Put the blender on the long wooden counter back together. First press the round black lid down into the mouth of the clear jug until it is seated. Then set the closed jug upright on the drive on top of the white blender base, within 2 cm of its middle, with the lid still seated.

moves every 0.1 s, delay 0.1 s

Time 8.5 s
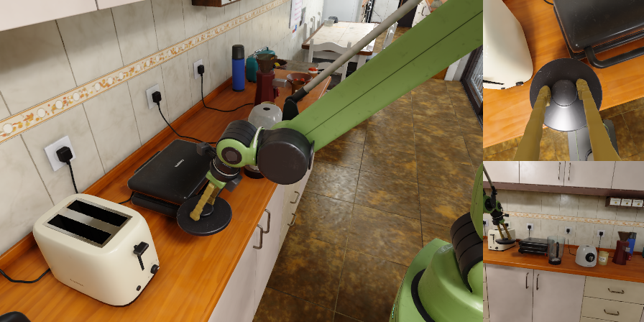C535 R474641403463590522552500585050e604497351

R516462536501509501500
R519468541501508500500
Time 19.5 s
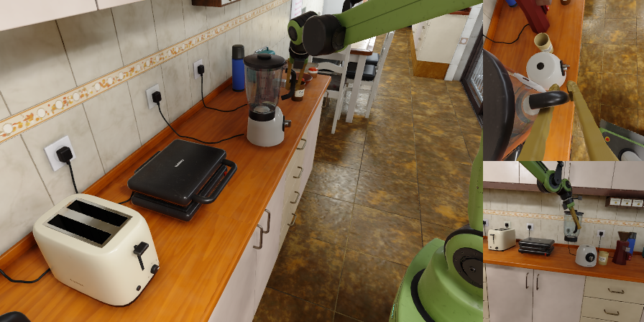C535 R548607525501587549599504490013e611499372

hold
R500497498500500504500
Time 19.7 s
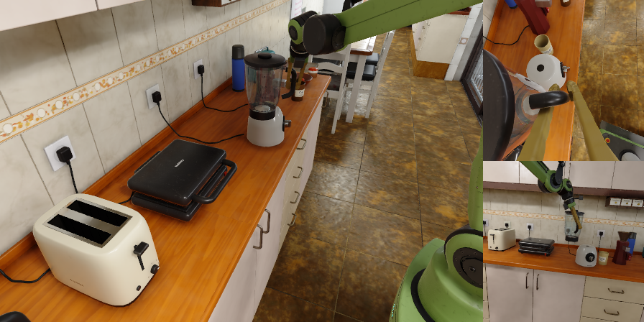C535 R548607525501587550599504490013e611499372

R501497499500500505500
hold
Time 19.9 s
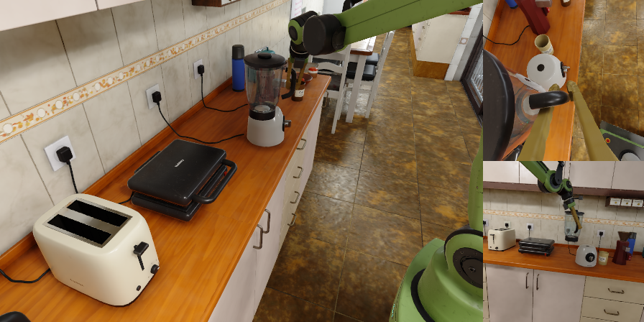C535 R548607525500587550599505491013e611499372

hold
R502497505
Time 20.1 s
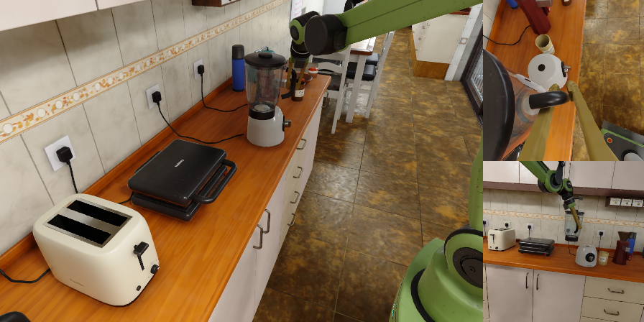C535 R548607526499587550599507491013e612499372

R504497513
R506498525
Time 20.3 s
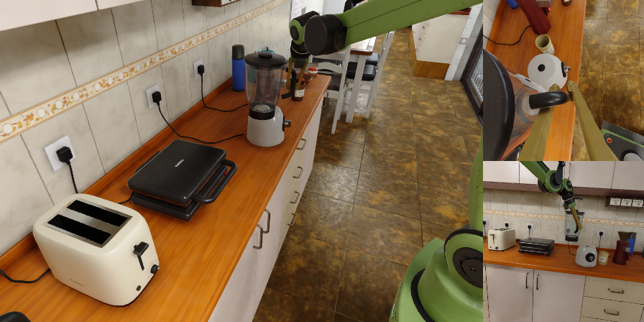C535 R548607526499587550599506491013e611499373

R508499532
R509500537
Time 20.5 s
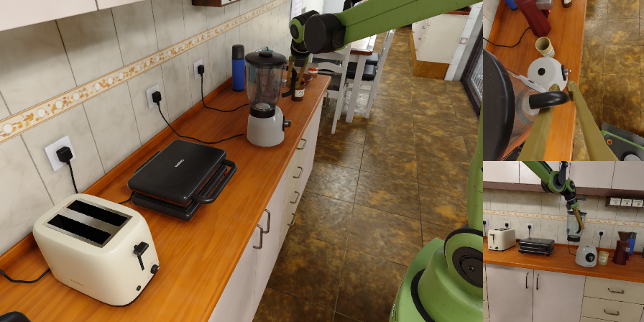C535 R549607531499587549599506491013e610500377

R509499538500500502500
R509499538
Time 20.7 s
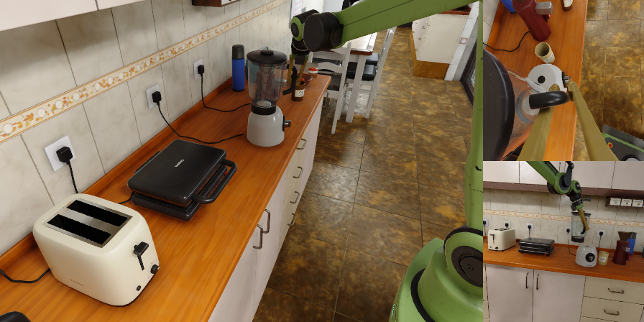C535 R550608540499587549599506491013e609502383

R508500537
R507504530501500502500
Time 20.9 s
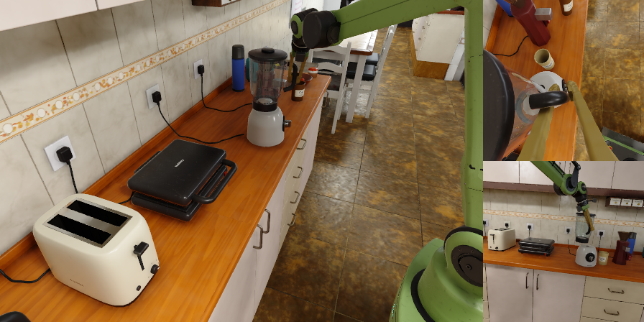C535 R553609550500587549599505490013e607507393

R506508521
R503511510501500502500
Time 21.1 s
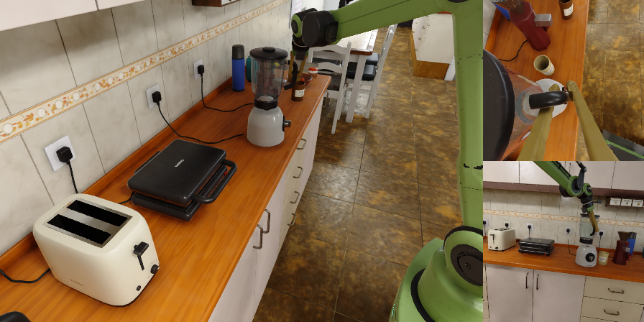C535 R554610556501587549599505490013e606508395

R502510502500500502500
R501507498500500500500
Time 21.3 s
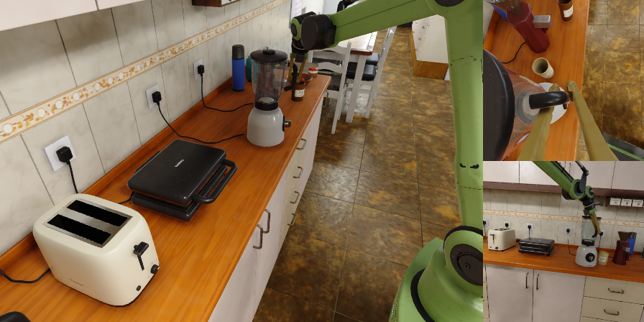C535 R554614559501587549599504490013e605510398

R501504498500500500500
R501500498500500501500
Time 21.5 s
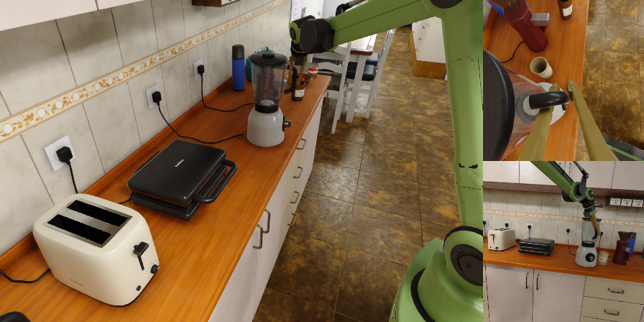C535 R554616559503587549599502490013e604510399

hold
hold
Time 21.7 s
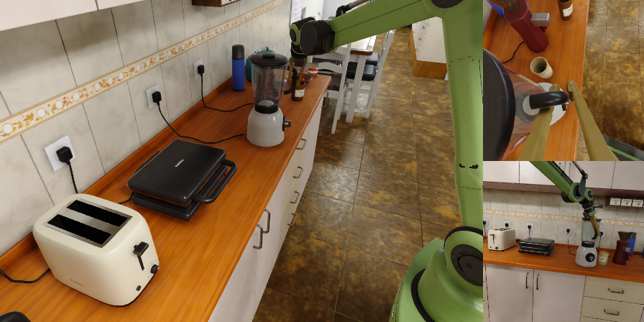C535 R555616558502587550599503490013e605510399

R501499499499500500500
R501501500499500497523
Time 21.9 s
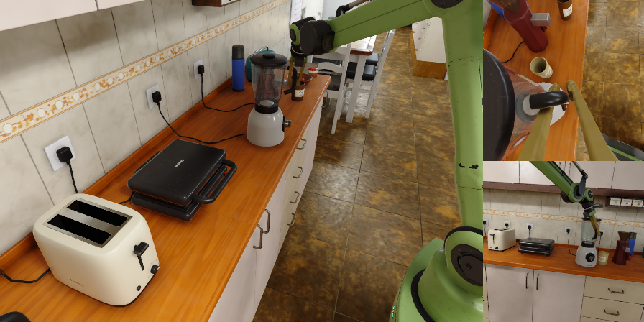C535 R554616559502587550599503490013e605510399

hold
hold
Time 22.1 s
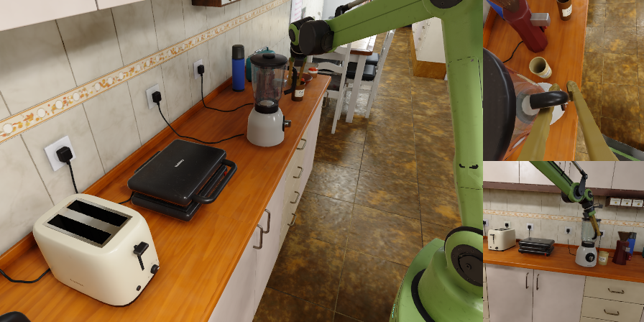C535 R555617558504587550600501490014e604510399

R501500499
hold
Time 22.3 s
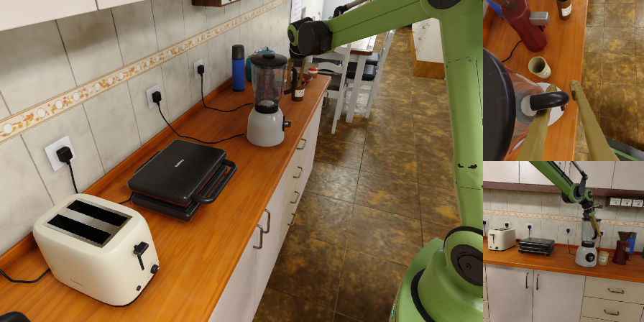C535 R554617559504587549600501490028e604511400

hold
R501498499
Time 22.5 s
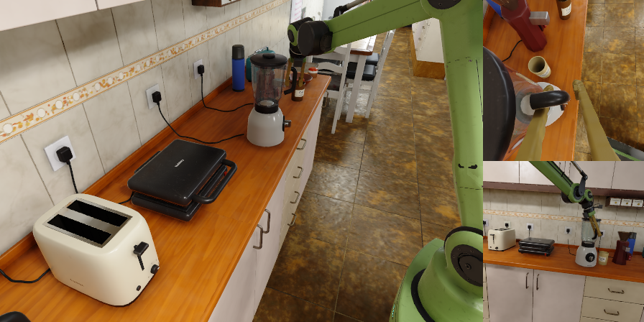C535 R554617558504587549600500490036e604511400

R501494495
R500490491
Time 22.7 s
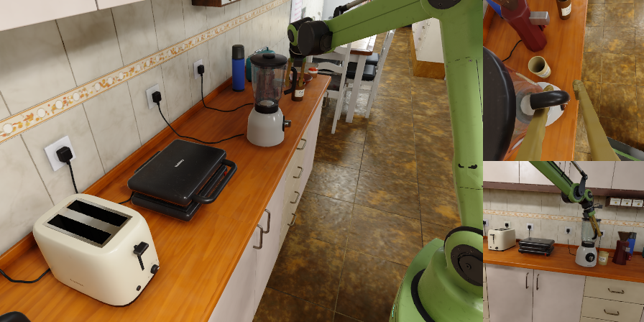C535 R554617558505587549600500490036e604511400

R500484486
R500480482500500500504
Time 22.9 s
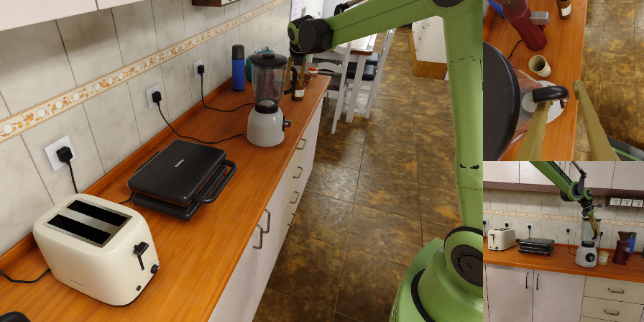C535 R554615556505587549600500490036e604510398

R502477478
R505476476500500500511
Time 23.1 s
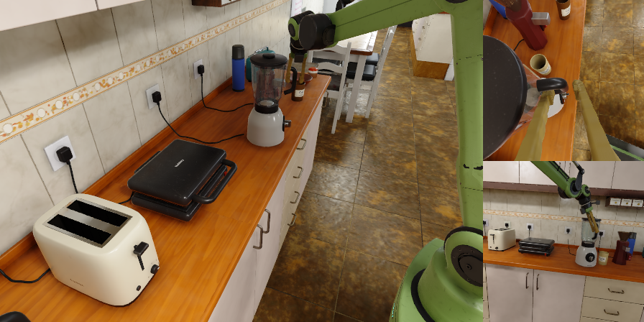C535 R554609551505587549600500490036e606506391

R508475475
R509476476500500500509
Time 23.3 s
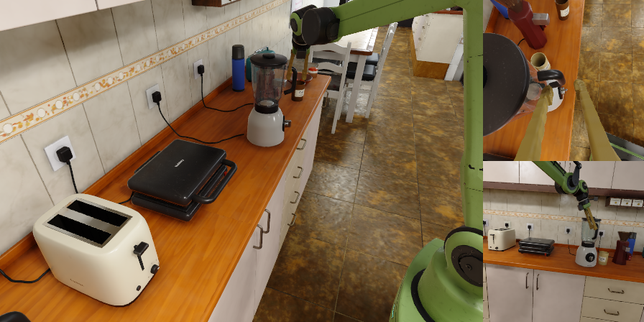C535 R555604545505587549600500490047e608503386

R508481481
R506487487
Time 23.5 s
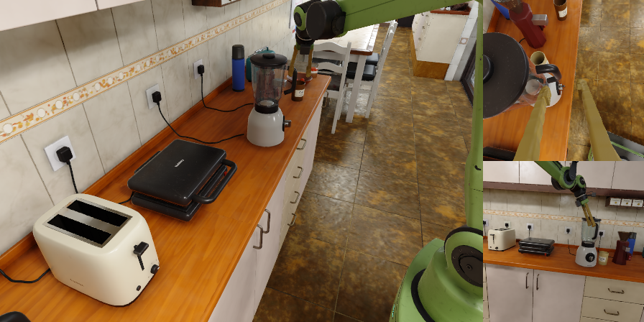C535 R557600542505587549600500490050e610502383

R503494494
R502497498
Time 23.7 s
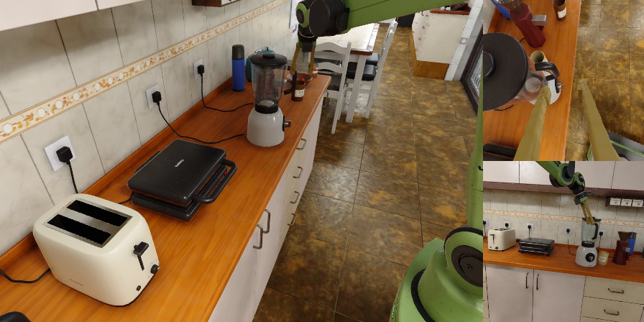C535 R557598540505587549600500490050e611501379

hold
hold
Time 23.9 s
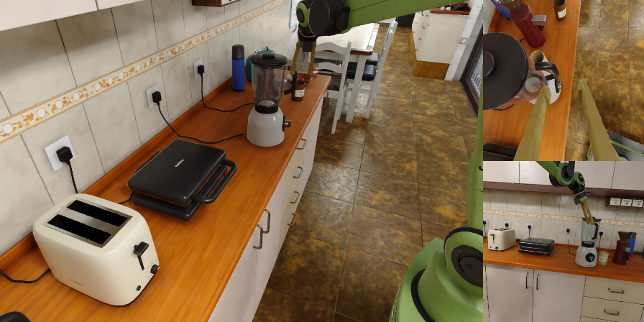C535 R557598540505587549600500490050e611501379

R501499499
hold
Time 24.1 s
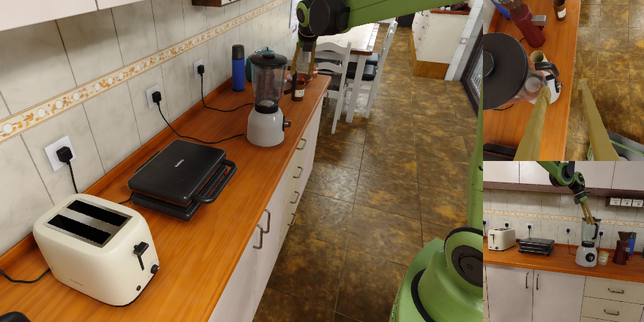C535 R557598540505587549600500490050e611501379

hold
hold
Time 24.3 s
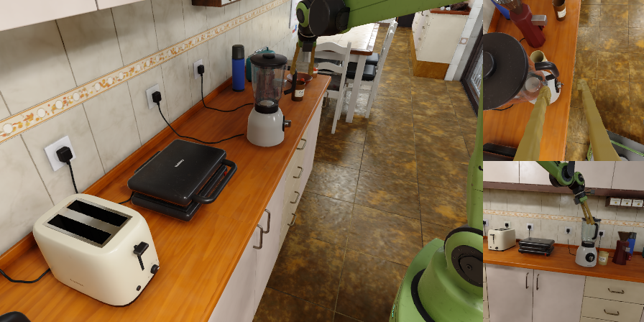C535 R557598539505587549600500490050e611501379

hold
hold
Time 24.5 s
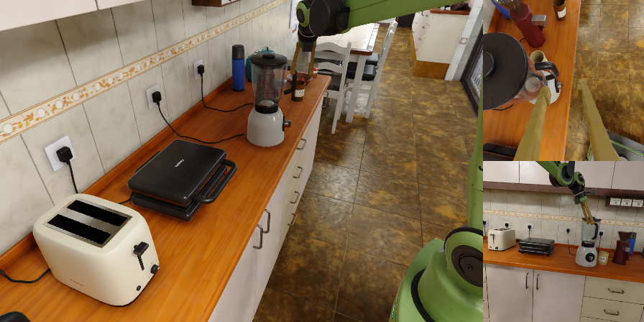C535 R557598540505587549600500490050e611501379

hold
hold
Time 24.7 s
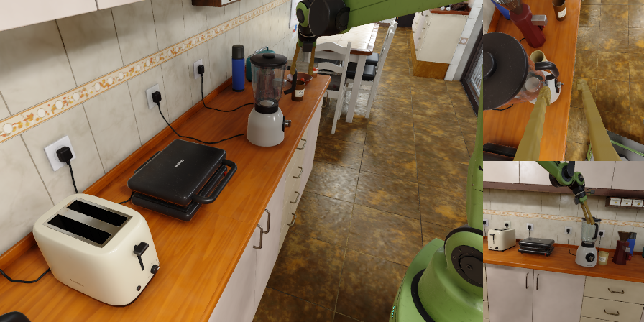C535 R557598540505587549600500490050e611501379

done
